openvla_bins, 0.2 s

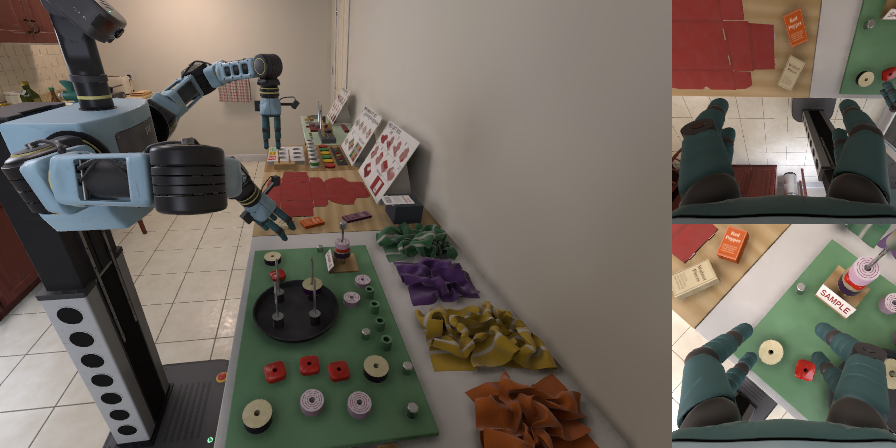R -162 8 905, 36 54 77, 74 33 -58, 64, tips 19 -40 131, 19 40 131, -19 40 131, -19 -40 131. L -210 -280 1072, -2 88 48, 14 48 -87, 112, tips 19 66 131, 19 -66 131, -19 -66 131, -19 66 131. Base. Camera 1444, 2 -88 -48

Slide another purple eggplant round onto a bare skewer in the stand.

121 150 150 128 121 123 147 128 128 128 128 128 128 128 128 128 128 128 128 128 128 128 128 128 128 255 128 128 128 128 128 128 128 128 128 128 128 128 128 128 128
